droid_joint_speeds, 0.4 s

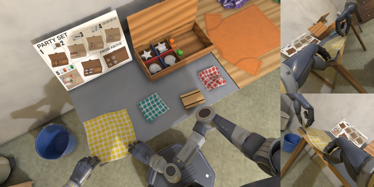R joints -16 45 -91 96 -19 -84 84, 339 211 13, 41 22 -89, 78 43 47, 4, tips 15 37 124, 24 56 126, 6 56 125, -10 40 66, -22 39 60. L joints 98 45 -66 73 107 -97 -89, 371 401 13, 25 -42 -87, -44 75 -49, 3, tips 15 -39 124, 24 -58 125, 6 -56 125, -10 -40 65, -22 -39 59. Torso joints 483. Base. Camera 303 173 946, 29 -14 -95, -47 -88 -1

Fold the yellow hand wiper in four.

[-0.01, 0.01, 0.02, 0.01, 0.03, -0.01, -0.03, 1.00, -0.002, 0.013, 0.000, 0.000, -0.017, -0.002, 0.000, -0.015, 0.000, 0.000, 0.000, 0.000, 0.000, 0.000, 0.000, 0.01, 0.01, -0.01, 0.05, -0.03, 0.01, 0.04, 1.00, 0.000, -0.014, 0.002, 0.000, 0.015, 0.001, 0.000, 0.015, 0.000, 0.000, 0.000, 0.000, 0.000, 0.000, 0.000, 0.000, 0.000, 0.000, 0.000]
